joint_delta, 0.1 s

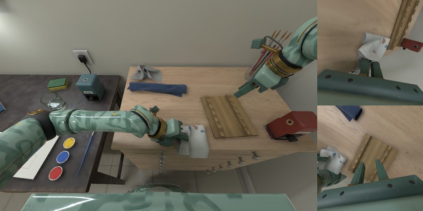R joints 85 71 -66 121 122 -103 36, 459 -297 963, 17 19 -97, 71 -71 -1, 30. L joints 64 25 -86 123 67 -58 111, 328 -96 841, 0 -74 -67, -1 -67 74, 7. Torso joints 258. Base. Head 0 55. Camera 172 0 1281, 57 0 -82, 0 -100 0

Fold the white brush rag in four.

R500500500500500500500500 L499503499501500501498498 B500500500
